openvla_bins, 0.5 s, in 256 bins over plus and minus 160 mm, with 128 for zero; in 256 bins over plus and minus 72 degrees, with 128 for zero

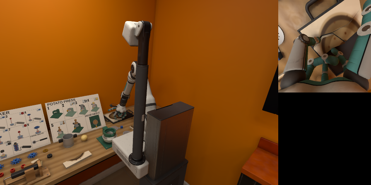R -200 239 1490, -31 84 44, 66 -14 73, 47, tips 0 -31 147, 112 -37 129, 16 25 147, -18 29 148, 20 7 93. Base. Camera 767, 5 -94 -34

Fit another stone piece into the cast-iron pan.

128 128 128 128 128 128 93 128 115 128 128 128 128 132 131 128 126 134 128 128 128 128 128 128 128
